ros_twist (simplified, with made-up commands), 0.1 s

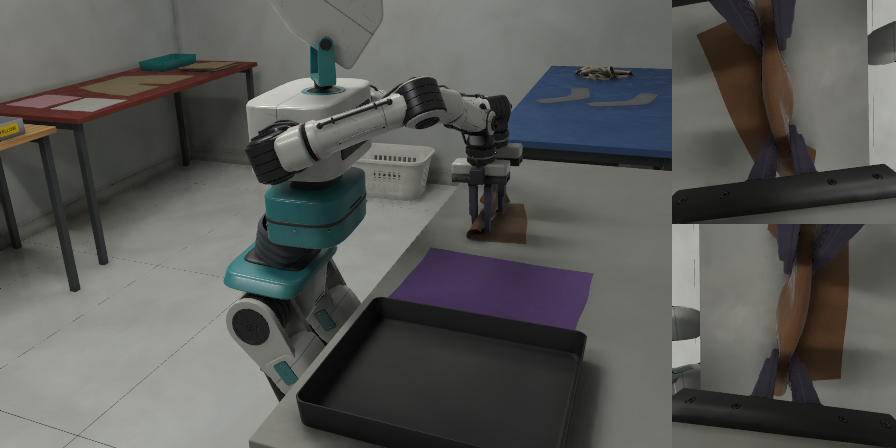R 415 126 16, 5 0 -100, 100 -8 5, 19. L 428 268 17, 5 -1 -100, -100 8 -5, 19. Base. Camera 638 -1414 661, -34 86 -38, 94 35 -4

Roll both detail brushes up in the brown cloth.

right_twist: {linear: {x: -0.011, y: 0.001, z: 0.005}, angular: {x: 0.04, y: 0.40, z: -0.01}}
right_gripper: {position: 0.010}
left_twist: {linear: {x: -0.011, y: 0.001, z: 0.005}, angular: {x: 0.02, y: 0.33, z: -0.02}}
left_gripper: {position: 0.010}
cmd_vel: {linear: {x: 0.000, y: 0.000}, angular: {z: 0.00}}
